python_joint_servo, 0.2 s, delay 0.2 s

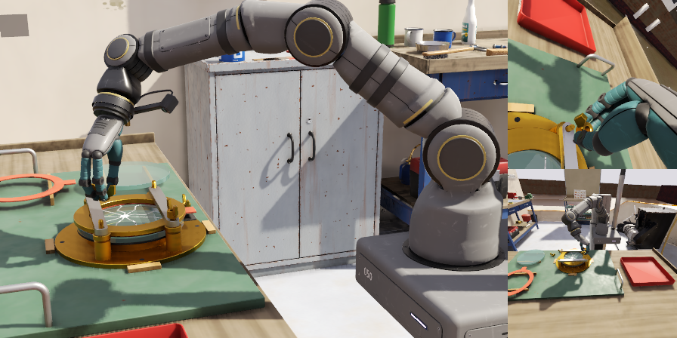R joints 30 44 -6 62 43 74 -95, 553 -196 127, 0 0 -100, 66 75 0, 10, tips 13 27 104, 18 49 105, 4 50 106. Torso joints 530. Base. Camera 636 885 476, -27 -92 -29, -96 29 -1
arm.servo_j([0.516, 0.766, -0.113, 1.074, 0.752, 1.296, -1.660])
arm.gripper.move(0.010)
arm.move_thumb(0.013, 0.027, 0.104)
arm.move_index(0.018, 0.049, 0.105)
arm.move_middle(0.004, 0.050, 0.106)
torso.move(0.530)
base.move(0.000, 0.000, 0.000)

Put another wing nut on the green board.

arm.servo_j([0.669, 0.656, -0.187, 1.254, 0.811, 1.200, -1.637])
arm.gripper.move(0.000)
arm.move_thumb(0.014, 0.038, 0.101)
arm.move_index(0.017, 0.042, 0.103)
arm.move_middle(0.004, 0.044, 0.103)
